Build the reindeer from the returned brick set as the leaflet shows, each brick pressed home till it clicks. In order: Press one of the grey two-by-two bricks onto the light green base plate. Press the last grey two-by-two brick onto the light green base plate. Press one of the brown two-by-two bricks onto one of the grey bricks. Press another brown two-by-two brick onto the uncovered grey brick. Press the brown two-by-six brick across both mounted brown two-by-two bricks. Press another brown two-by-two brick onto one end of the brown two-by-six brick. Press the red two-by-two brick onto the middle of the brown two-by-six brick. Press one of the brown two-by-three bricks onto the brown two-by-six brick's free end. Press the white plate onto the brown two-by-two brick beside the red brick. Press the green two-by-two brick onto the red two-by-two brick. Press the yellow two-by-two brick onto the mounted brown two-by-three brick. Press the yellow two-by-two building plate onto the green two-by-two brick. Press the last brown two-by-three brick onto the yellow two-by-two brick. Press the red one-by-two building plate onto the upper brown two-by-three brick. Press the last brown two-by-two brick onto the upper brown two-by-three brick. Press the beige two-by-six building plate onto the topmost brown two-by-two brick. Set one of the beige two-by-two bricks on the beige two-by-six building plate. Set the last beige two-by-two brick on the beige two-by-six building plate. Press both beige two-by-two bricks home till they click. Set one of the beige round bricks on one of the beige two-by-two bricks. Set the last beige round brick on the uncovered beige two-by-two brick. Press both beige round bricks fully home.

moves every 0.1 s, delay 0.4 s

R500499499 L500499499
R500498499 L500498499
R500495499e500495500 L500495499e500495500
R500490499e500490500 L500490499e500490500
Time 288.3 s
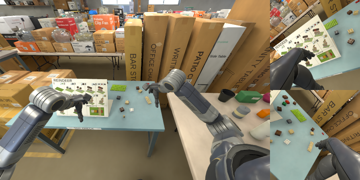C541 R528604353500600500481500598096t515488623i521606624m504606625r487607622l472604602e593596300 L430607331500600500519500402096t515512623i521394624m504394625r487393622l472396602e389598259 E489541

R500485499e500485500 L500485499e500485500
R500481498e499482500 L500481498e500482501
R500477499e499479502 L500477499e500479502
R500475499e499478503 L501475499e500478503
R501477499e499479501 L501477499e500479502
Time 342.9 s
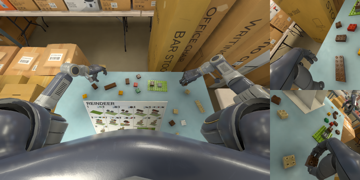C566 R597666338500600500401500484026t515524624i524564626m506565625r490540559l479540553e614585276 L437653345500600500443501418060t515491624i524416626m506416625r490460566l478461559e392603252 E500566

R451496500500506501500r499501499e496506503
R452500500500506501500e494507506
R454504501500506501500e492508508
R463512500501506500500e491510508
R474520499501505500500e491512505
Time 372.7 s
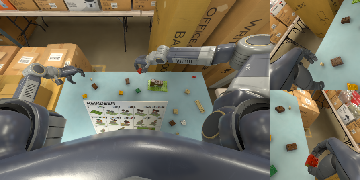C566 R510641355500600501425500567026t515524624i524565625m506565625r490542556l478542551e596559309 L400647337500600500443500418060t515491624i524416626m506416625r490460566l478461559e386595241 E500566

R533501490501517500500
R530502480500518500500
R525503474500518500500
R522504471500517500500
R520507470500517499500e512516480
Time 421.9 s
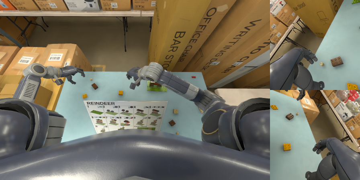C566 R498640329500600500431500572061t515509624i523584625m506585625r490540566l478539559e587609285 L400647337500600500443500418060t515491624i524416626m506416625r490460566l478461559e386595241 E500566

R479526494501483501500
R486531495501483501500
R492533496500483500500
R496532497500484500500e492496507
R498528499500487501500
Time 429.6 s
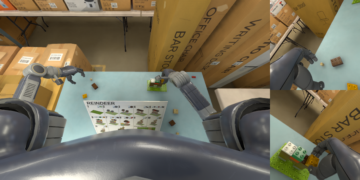C566 R553654340500600502504498600026t515525624i523566625m506566625r490543556l478542550e597614248 L400647338500600500443500418060t515491624i524416626m506416625r490460566l478461559e386595241 E500566

R501507498
R500508498
hold
hold
R501506498
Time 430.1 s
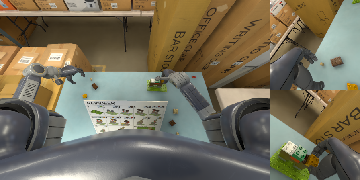C566 R553655340499600503504497600026t515525624i523566625m506566625r490543556l478542550e597614247 L400647338500600500443500418060t515491624i524416626m506416625r490460566l478461559e386595241 E500566

R501505499
R501504499
hold
hold
Lt500501500i499499500m500501500
Lt500505501i497493501m499512496
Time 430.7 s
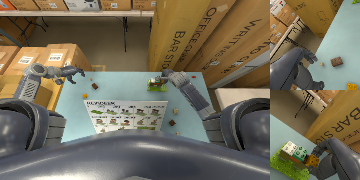C566 R553655340499600502504498600026t515525624i523566625m506565625r490543556l478542550e597614248 L400647338500600500443500418060t515491624i524416626m506416625r490460566l478461559e386595241 E500566

Lt500513500i494486500m498530481
Lt500518499i494485499m499536462
Lt501516498i494487498m501527459
Li496492498
hold
Lt500501500m500501494
Lm500500495
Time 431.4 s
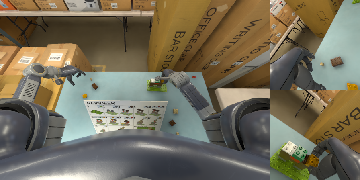C566 R553655340499600502504498600026t515525624i523566625m506565625r490543556l478542550e597614248 L400647338500600500443500418066t515506624i518401625m505451597r490460566l478461559e386595241 E500566

R501503499t501516496i500492498m500492497 Lt500492502i500508502
R500501499500500500500t500501500i500499500m500499500 Lt500487502i500511502
R500500499t500499500i500502500m500501500 Lt500486501i500512501
R500500499t500498500i499503500m500503500 Li500511495
R501494499t500497500i500504500m500504500e504497502 L500501496500501500500i500510491
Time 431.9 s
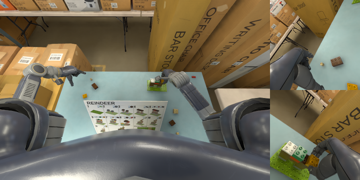C566 R553655340499600502504498600026t515525624i523566625m506565625r490543556l478542550e597614248 L400647338500600500443500418072t515512623i515395624m506457576r490460566l478461559e386595241 E500566

R501485499t500493500i500508500m500509500r500499502l500499501 L500504491500504500500i501512483
R502481499500501500500t500486500i501515500m500516500r500500504l501498505 L501508485500508500500t500500497i501510486
R504485498498502499500t500489500r500499505l500498504 L501513480500511500500t500495493i500503492
R504491498498503499500r500497505l501498506 L501517476500514500500t500490486i500502498
R502496499r500497504 L500520473500516500500t500489484e504503490
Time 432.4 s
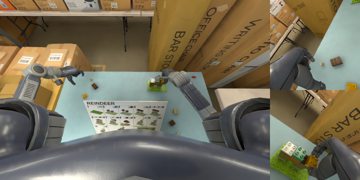C566 R553653340499600502504498600034t515521624i523570625m506570626r490543556l478542550e597614248 L400648337500600500442500419045t515496626i515416619m506457574r490460566l478461559e386595241 E500566

Rr500498503l501500504 L500523473500517500500t500492491i500501499e504503492
Rr500500502l500500502 L500525475500517500500t500494502i501508498m500500498r500500498l501500499e504505496
Rr500500502 L501526480500516500500t500498498i500501500m501500500r500501500l501500500e503505501
Rl500500501 L501527487500515500500t500497499i501505499m500500499r500500499l500500499e502505508
L500525493500513500500t500503496i499496501m500500501r500500501l500500501e502504513
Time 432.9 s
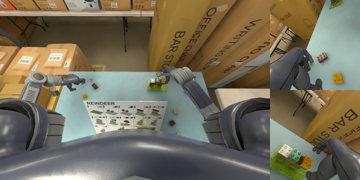C566 R554647340500600500507500600060t515509624i524584625m506585626r490540563l479539558e598613250 L400657324500600500423500436030t516485610i516423608m506457574r490460566l478461559e388597235 E500566

Rr500501501 L500520497500510500500t499503501i500500499e501503513
L501512498500506500500t500501498i499496501
hold
hold
hold
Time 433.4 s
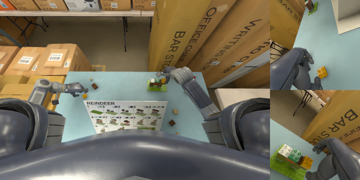C566 R554647340500600500507500600061t515509624i524584625m506585626r490540565l478539559e598613251 L400670317500600500409500458024t516481609i517428607m506457573r490460565l479461559e390600237 E500566

hold
L499509500500499501500t501495500i501505500
L498517501
L499518500i501505500
L500515499t500498499i500505500
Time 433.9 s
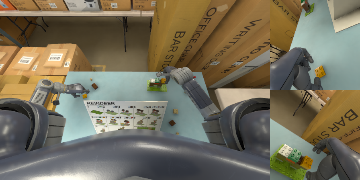C566 R554647340500600500507500600061t515509624i524584625m506585626r490540566l479539560e598613250 L401673317500600500407500463027t516482607i516424608m506457574r490460566l479461560e390601239 E500566

L501508499i500505500
Lt500501500i501505500
L500500499t500504500i501505500
Lt500499500i500501500
Lt500495499i500501499m500500498r500500498l500499498
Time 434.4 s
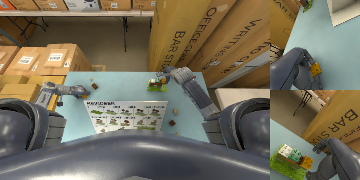C566 R554647340500600500507500600061t515509624i524584625m506585626r490540566l479539560e598613250 L400682317500600500407500462018t517477606i517431608m506457574r490460566l479461560e392603241 E500566

Lt500492498i500503498m500500497r500500497l501500497
Lm500500497l501500497
Lt501494498i501507498m500500497r500500497l501499497
Lm500500497r500500497l501499497
Lm500500497
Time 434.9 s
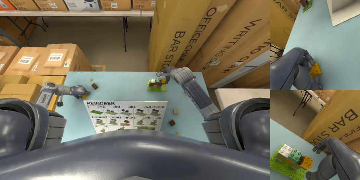C566 R554647340500600500507500600061t515509624i524584625m506585626r490540566l479539560e598613250 L400682317499600500408499462016t517476606i518434607m506457573r490460565l478461559e393603242 E500566

Lm500500497r500500497l500500498
hold
R501499499 L501498499m500500497r500499497l500500498
R505494499 L501490499
R511487499 L500479500500499500500m500500497r500499498l500499498e493492494
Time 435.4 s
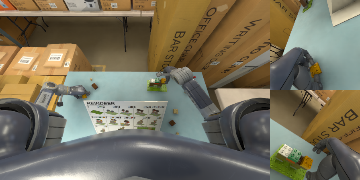C566 R554647340500600500507500600061t515509624i524584625m506585626r490540566l479539560e598613250 L400681317499600500408500462016t517475607i517433608m506456569r490460561l479460555e393603242 E500566

R518479498 L501465500500497500500e491488490
R524472498 L502455499500495500500e491486485
R528468498 L503450499500493500500t499495498m500499499r499499499l500499499e492485484
R530465498 L505448500500492500500e492485486
R532464498 L508447500500492500500e492485488
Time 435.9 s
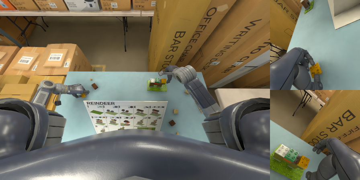C566 R558643339500600500507500600061t515509624i524584625m506585626r490540566l479539560e599612250 L400675317499600500408499461015t518475607i517433608m506456564r490459557l479459552e391602240 E500566

R533465498 L511448501500492499500e492485491
R533466498 L515450502500492499500r500499499e493486494
R533466498 L520452503500492500500e493486497
R534467498500500501500 L527457504500492500500e492487501
R535469498 L535463505500491500500
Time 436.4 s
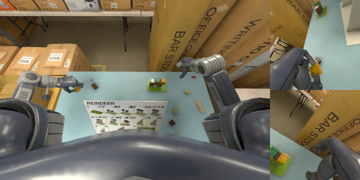C566 R574625339500600500507500600061t515509624i524584625m506585626r490540566l479539560e608604250 L403647318499600500414499448016t517475607i517433608m506456563r490458556l478458551e387594232 E500566

R532472499 L543474506500491500500
R527477499 L548485507500492499500
R520483499 L551493508500492499500e496500523
R514488498 L552496508500491499500
R507494498 L552497508500491499500
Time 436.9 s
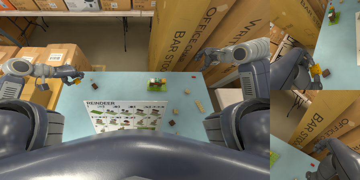C566 R591608339499600500507500600061t515509624i524584625m506585626r490540566l479539560e617593248 L415625320499600500423499437016t517475607i517433608m506455563r490457556l478458550e382586231 E500566

L552498508500491500500
L552498507500492500500
L551498507501492499500
L551499508501491499500
L552500508500491500500e528508559
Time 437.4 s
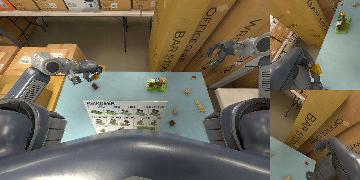C566 R600600338499600500507500600061t515509624i524584625m506585626r490540566l479539560e619588248 L446620325499600500435499424016t517475607i517433608m506455563r490457556l478458550e381587246 E500566

L552500508500491500500e534505558
L552500508501491500500e541504554
L552501507501492500500e546503549
L552502507500492499500e549501543
L552503507500491499500e552499538
